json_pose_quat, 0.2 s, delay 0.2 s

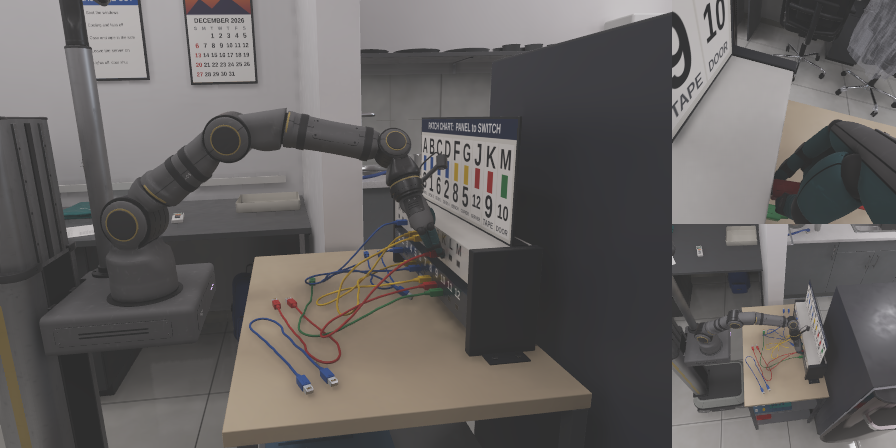R 644 -157 147, 48 10 -87, -28 -92 -26, 0, tips 1 34 101, 14 51 105, 6 37 53. Base. Camera 352 -933 394, 12 97 -23, 99 -13 -3
{"arm": {"position": [0.644, -0.157, 0.147], "rotation": [0.093, -0.952, 0.172, -0.237], "gripper": 0.000, "thumb": [0.001, 0.034, 0.101], "index": [0.014, 0.051, 0.105], "middle": [0.006, 0.037, 0.053]}, "base": [0.000, 0.000, 0.000]}

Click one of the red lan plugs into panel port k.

{"arm": {"position": [0.644, -0.154, 0.145], "rotation": [0.096, -0.951, 0.169, -0.240], "thumb": [0.006, 0.043, 0.098], "index": [0.015, 0.041, 0.101], "middle": [0.006, 0.038, 0.053]}}
